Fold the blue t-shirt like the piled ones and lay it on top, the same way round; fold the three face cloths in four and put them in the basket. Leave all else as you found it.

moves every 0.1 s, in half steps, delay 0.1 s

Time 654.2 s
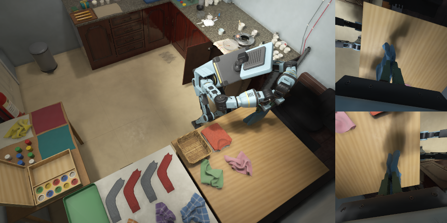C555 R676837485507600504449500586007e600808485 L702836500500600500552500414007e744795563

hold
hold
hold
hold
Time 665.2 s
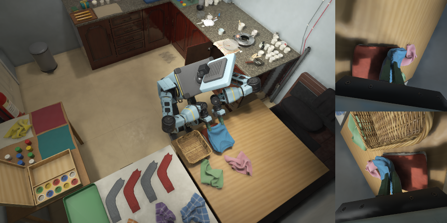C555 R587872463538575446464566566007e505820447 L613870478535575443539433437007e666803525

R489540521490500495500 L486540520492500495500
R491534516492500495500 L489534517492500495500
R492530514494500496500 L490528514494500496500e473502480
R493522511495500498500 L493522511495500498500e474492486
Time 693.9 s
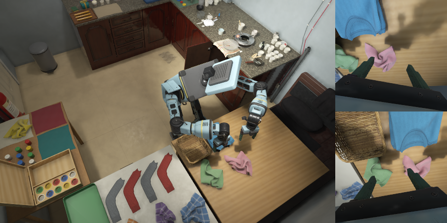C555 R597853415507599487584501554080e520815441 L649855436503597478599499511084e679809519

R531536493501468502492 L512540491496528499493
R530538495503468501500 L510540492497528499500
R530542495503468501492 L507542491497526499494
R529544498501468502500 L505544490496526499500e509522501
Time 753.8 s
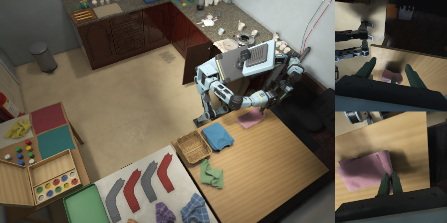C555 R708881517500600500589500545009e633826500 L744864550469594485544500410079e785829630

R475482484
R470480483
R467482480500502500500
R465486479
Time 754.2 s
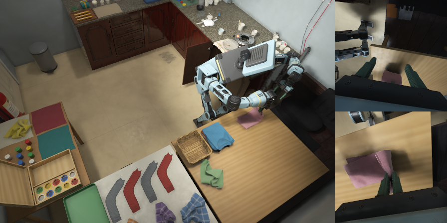C555 R703878514500600500589500545009e627824497 L744864550469594485544500410079e785829630

R463488480501500497500
R463490480502500495500
R460492478e451492484
R460494478503500497500
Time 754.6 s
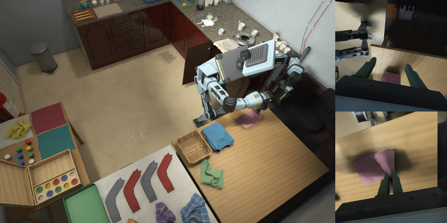C555 R695875510503600501590497544009e618824493 L744864550469594485544500410079e785829630

R462498478502500495500
R462506478502500495500
R462510478503500497500
R463514480503500497500
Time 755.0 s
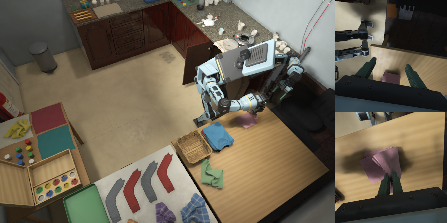C555 R686875505506600503589493544009e608824489 L744864550469594485544500410079e785829630

R465520481501500496500
R467522480501500496500
R468524482501500497500
R470526483503500497500
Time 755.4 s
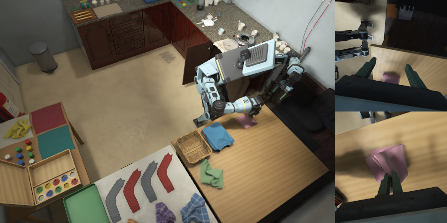C555 R679878500509599504589490544009e598828487 L744864550469594485544500410079e785829630

R476530486
R478530487501500497500e470512498
R481530490
R484526491501500497500
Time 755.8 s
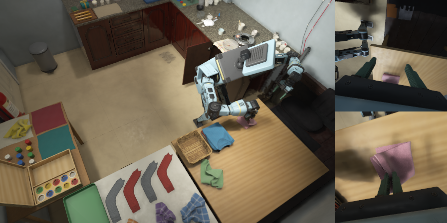C555 R673885497511599506589487544009e590832487 L744864550469594485544500410079e785829630

R489520493
R494514496
R497508499
hold
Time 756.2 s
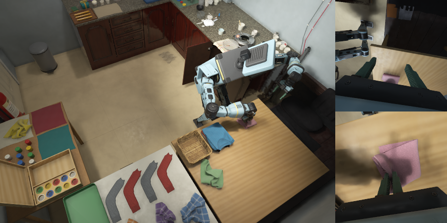C555 R670889496512599506589486544009e587834486 L744864550469594485544500410079e785829630

hold
R496502499
R493506498
R492510496
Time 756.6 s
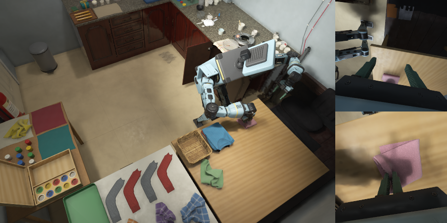C555 R670890495512599506589486544009e587834486 L744864550469594485544500410079e785829630

R490510497
R491508499
R493508498499500498500
hold
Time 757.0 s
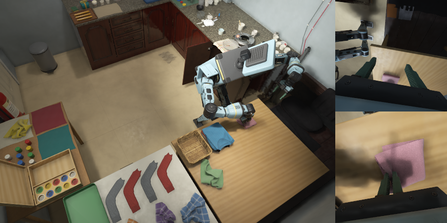C555 R668892495512599506589486544009e585835486 L744864550469594485544500410079e785829630

hold
hold
R495500498500500500513
R490502495500500500525
R487502494
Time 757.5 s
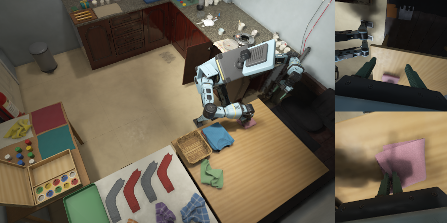C555 R667892495513599506589486544012e583836487 L744864550469594485544500410079e785829630

R487502494500500500519
R487502494
R487502494
hold
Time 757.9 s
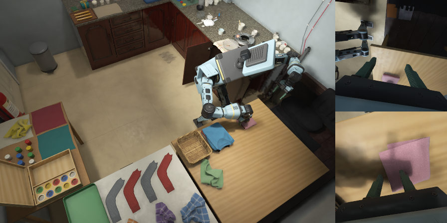C555 R665893493513599506589485544046e581836487 L744864550469594485544500410079e785829630

hold
hold
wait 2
R505502502
R510502505501498497500
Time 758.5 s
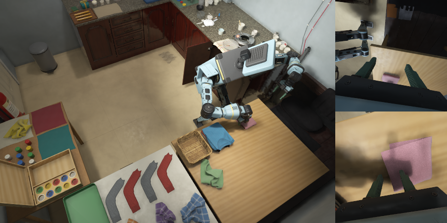C555 R664893493513599506589486544046e580836487 L744864550469594485544500410079e785829630

R513502506502496495500
R510504505502494495503
R506508504
R503512501
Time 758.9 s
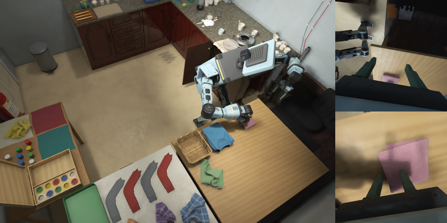C555 R666894494515598508587483546048e581838487 L744864550469594485544500410079e785829630

R502516499
R500516500e500502500
R500510500e496498499
R500502500
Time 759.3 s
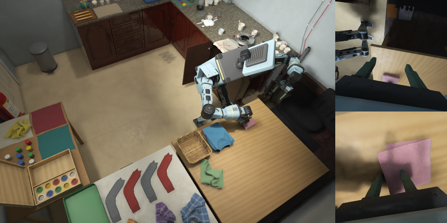C555 R666897494516598508587482547049e581839487 L744864550469594485544500410079e785829630

R500500500502500499500
hold
R500502500500500500500
hold
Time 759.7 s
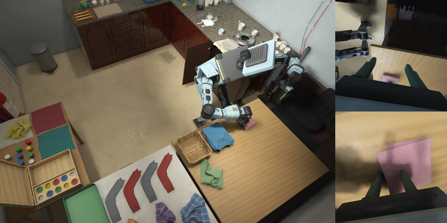C555 R666897494516598509587482546049e581839487 L744864550469594485544500410079e785829630

hold
R500502500
R500504500
R501506502
R503506501
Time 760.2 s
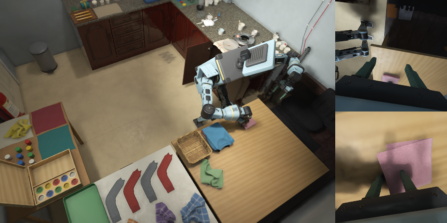C555 R666897494516598509587482547049e581839487 L744864550469594485544500410079e785829630

R503506501
R500504500
hold
R500504500
hold
R500504500500500500495
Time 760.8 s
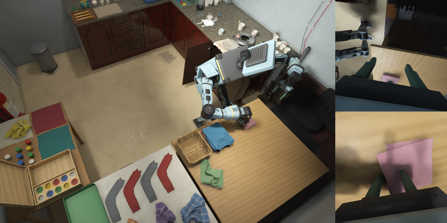C555 R666898494516598509587482547049e581839487 L744864550469594485544500410079e785829630

R503504501
R503506503501500497495
R505504502502500495500
R503504501503500497493
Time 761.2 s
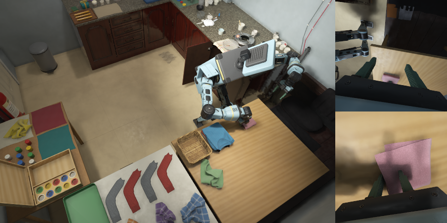C555 R667898495518598509586479546039e581840487 L744864550469594485544500410079e785829630

R505504502503500497500
R505504502502500495495
R505504502504500492500
R503506503504500492495
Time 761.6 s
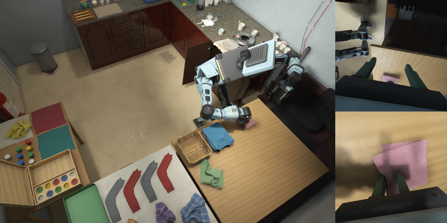C555 R668898495522597512585475546028e580841487 L744864550469594485544500410079e785829630

R505504502504500492500
R505504502505500492494
R505504502507500489500
R503506503507500489491
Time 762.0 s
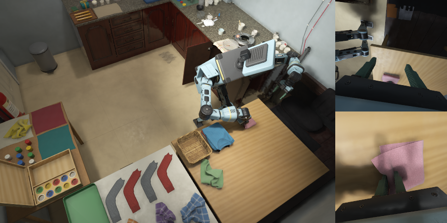C555 R670898496529595515583467545018e577843487 L744864550469594485544500410079e785829630

R503504501504500494491
R500504500501500497494
R500506500500500500494
R500506500500500500494
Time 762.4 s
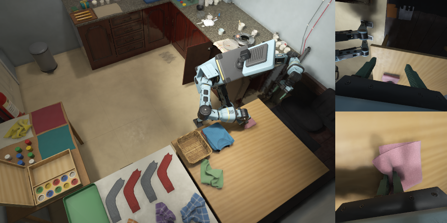C555 R670898496533593517582463544011e575844488 L744864550469594485544500410079e785829630

R501506502501500502494
R500506500501500502495
R500506500
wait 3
R501494502
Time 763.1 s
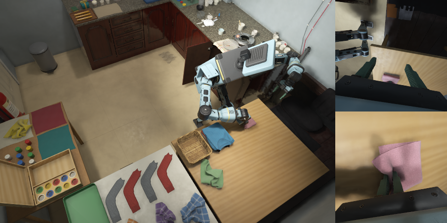C555 R670898496533593517582463544011e575844488 L744864550469594485544500410079e785829630

R503488501
R505482502499500503500
R506474504
R506468504499498503500
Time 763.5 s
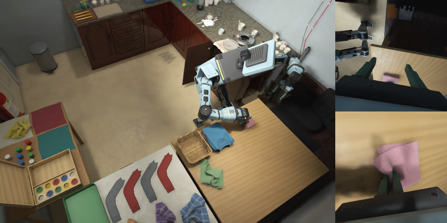C555 R670896496532593517582464544011e576843488 L744864550469594485544500410079e785829630

R505470502499498503500
R507474502499500503500
R505478502
R503488501
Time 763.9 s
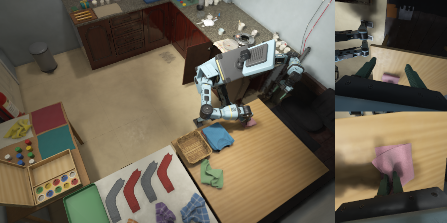C555 R672889497530594516583466545011e578840487 L744864550469594485544500410079e785829630

R500496500
hold
hold
R499504503499500503500
R497510503498502505500
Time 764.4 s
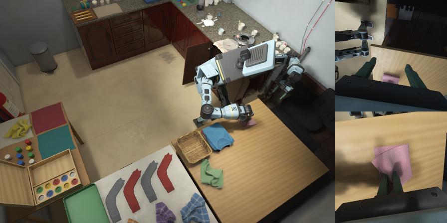C555 R672888497530594516583466545011e579839487 L744864550469594485544500410079e785829630

R497514503496504506500
R497516503496504508500
R495516504496504508500
R495516504496504508500
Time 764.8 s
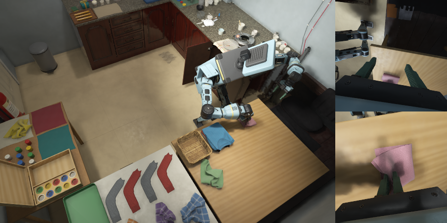C555 R672890498526595514585470544011e580839487 L744864550469594485544500410079e785829630

R497514503496504508500
R497512503496504506500
hold
hold
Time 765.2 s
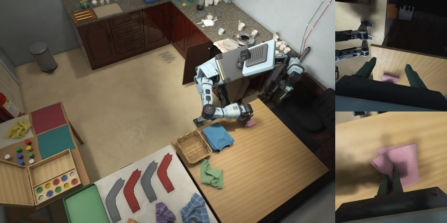C555 R671893499522597510587476542010e582840487 L744864550469594485544500410079e785829630

hold
hold
R495502498501500502514
R490504495501500502528
R485506493e485496501
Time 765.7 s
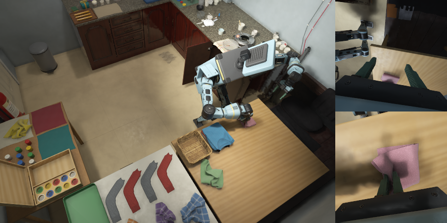C555 R670894499522597510588476542015e582840487 L744864550469594485544500410079e785829630

R485504493500500500523e484494502
R487502494
R487504494
hold
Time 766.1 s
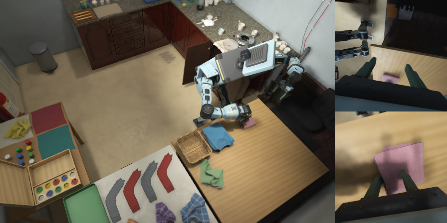C555 R667894497521597510588476542052e579839487 L744864550469594485544500410079e785829630

R497500499
hold
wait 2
R500498500
R500494500500498500500
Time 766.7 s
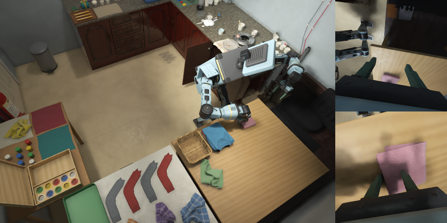C555 R666895497521597510588476542052e578839487 L744864550469594485544500410079e785829630

R500490500498496501500
R502488499499494503500
R502484499499492503500
R502482499499490503500
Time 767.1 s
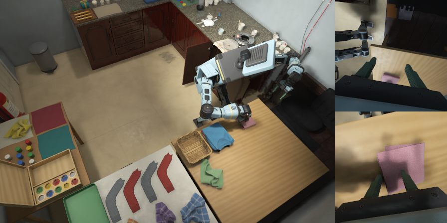C555 R666893497520597510586478545052e578838487 L744864550469594485544500410079e785829630

R502480499498490505500
R503480501498490505497
R504484501497488503497
R504490499497484503500
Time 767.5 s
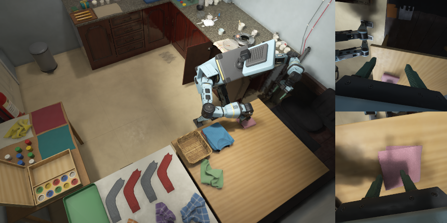C555 R667888497516598510583481552049e581836487 L744864550469594485544500410079e785829630

R504494499499478503500
R504496499501470502500
R506496498500468500500
R508498497497468499500
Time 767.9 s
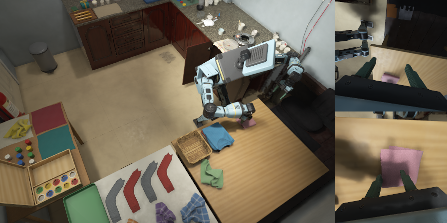C555 R668887496513598512573482567049e583835486 L744864550469594485544500410079e785829630

R508498497498466501500e515494499
R508498497500466500500e515492499
R509498497500468500500
R509498497498468501500
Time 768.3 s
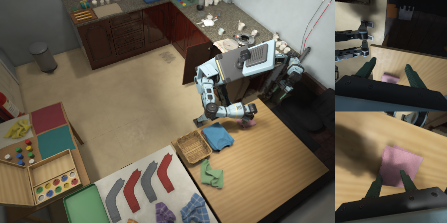C555 R669887496510599514554483583049e587834486 L744864550469594485544500410079e785829630

R509498497498468501500
R511498496500468500500
R511498496500466500500
R511498496497466499500
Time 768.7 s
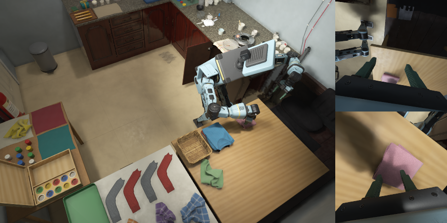C555 R672886495506599515532484593049e591835486 L744864550469594485544500410079e785829630

R513498495497468499500
R513500495498468501500
R515500495500468500500
R515500495500468500500e522494503
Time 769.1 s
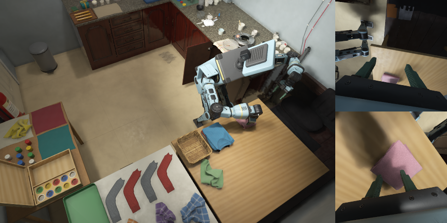C555 R674886494502599515508485599049e596835487 L744864550469594485544500410079e785829630

R515500495498468501500
R517498494498468501497
R517500494500468500500
R515500495499470498500
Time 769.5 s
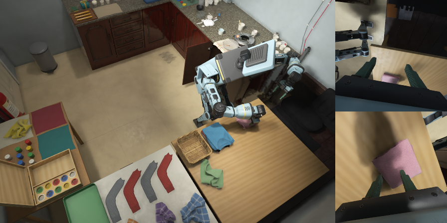C555 R678886492498599515484485597046e602834487 L744864550469594485544500410079e785829630

R515500495497472499500
R513498495498476501500
R511500496500480500500
R509500495500484500500
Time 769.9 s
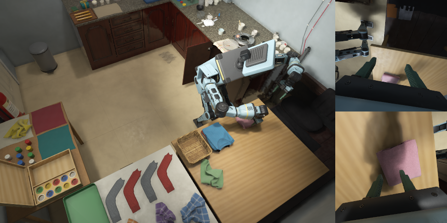C555 R681886491495599514464486592046e607834488 L744864550469594485544500410079e785829630

R508500497500488500500
R506500498498490501500
R504500499
hold
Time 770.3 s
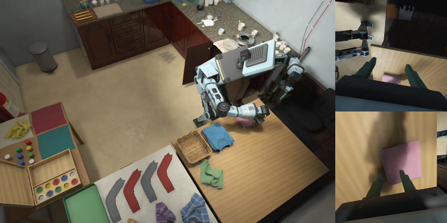C555 R682886491494599513456486589046e609834489 L744864550469594485544500410079e785829630

hold
R498506501502500499500
R498512501
R499520503504500501500
R497524503505500502500e504508501
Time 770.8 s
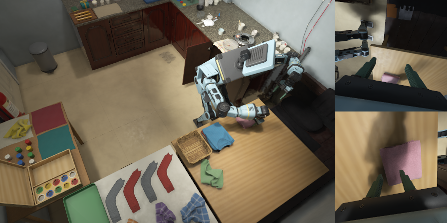C555 R682887491494599513456485589046e609835489 L744864550469594485544500410079e785829630

R499526503505500502500e503508501
R500524500505500502500
R499526503
R499524503
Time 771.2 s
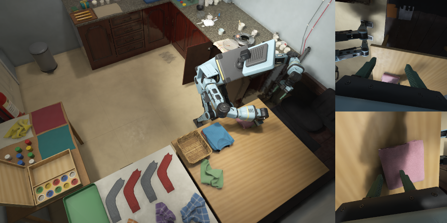C555 R682892491492598517456481588046e610838489 L744864550469594485544500410079e785829630

R500522500
R499516498
R500508500
hold
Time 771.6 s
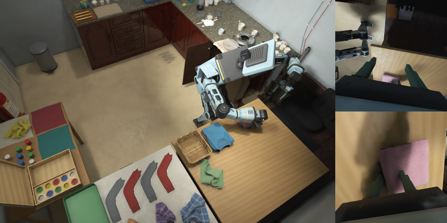C555 R682897491492598518456481588046e610840489 L744864550469594485544500410079e785829630

hold
hold
R500502500
R500504500
R500506500
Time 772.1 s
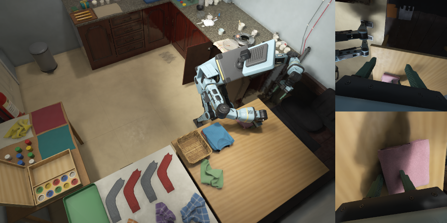C555 R682897491492598517456481588046e610840489 L744864550469594485544500410079e785829630

R500506500
R501506502
hold
hold
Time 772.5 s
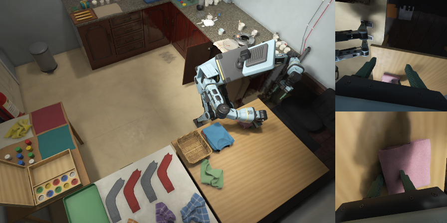C555 R682898491492598518456481588046e610841489 L744864550469594485544500410079e785829630

R500504500
hold
R499504503500500500496
R498504505
R498506505503500501494
R498504505505500502493
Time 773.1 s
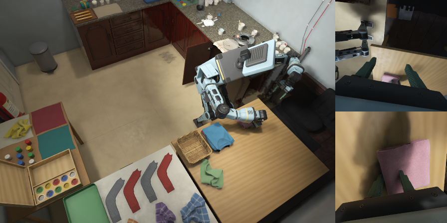C555 R681898492492598518456480588038e610841489 L744864550469594485544500410079e785829630

R498504505505500502491
R498506505505500502500
R498504505503500501496
R496504506
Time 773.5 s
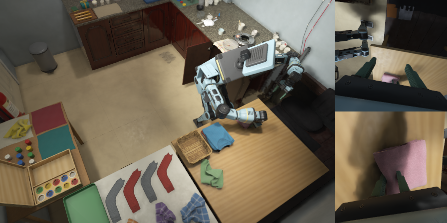C555 R681898493490597522457476587027e610842490 L744864550469594485544500410079e785829630

R496504506500500500494
R496504506
R496504506500500500493
R496504506
